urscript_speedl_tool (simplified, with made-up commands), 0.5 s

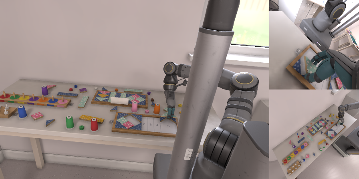R 205 509 757, 1 98 17, -8 17 -98, 37, tips 13 13 105, 21 63 106, 6 63 106. Base. Camera 567, 3 46 89, 100 -7 0

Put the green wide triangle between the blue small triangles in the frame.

speedl(in_tool([-0.001, 0.005, 0.023, 0.00, 0.00, -0.02]), a=5)
rq_move(185)
set_thumb([0.000, 0.000, 0.000])
set_index([0.000, 0.000, 0.000])
set_middle([0.000, 0.000, 0.000])
set_base([0.000, 0.000, 0.000])
